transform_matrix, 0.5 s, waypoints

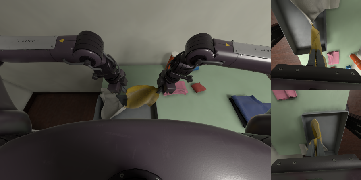R 361 -134 342, -1 21 -98, -100 -5 0, 5. L 358 63 357, 3 -24 -97, 98 -19 8, 3. Base. Head 0 62. Camera 121 0 806, 47 0 -88, 0 -100 0
right matrix: 0.044 -0.999 -0.013 0.361 -0.976 -0.045 0.213 -0.134 -0.213 0.003 -0.977 0.342; gripper: 0.005
left matrix: 0.207 0.978 0.030 0.358 0.952 -0.194 -0.236 0.063 -0.225 0.078 -0.971 0.357; gripper: 0.003
base: 0.000 0.000 0.000
head: 0.001 1.082

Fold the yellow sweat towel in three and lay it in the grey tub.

right matrix: 0.004 -1.000 0.001 0.358 -0.985 -0.004 0.174 -0.138 -0.174 -0.001 -0.985 0.353; gripper: 0.001
left matrix: -0.003 1.000 0.000 0.358 0.978 0.003 -0.209 0.060 -0.209 -0.001 -0.978 0.353; gripper: 0.000
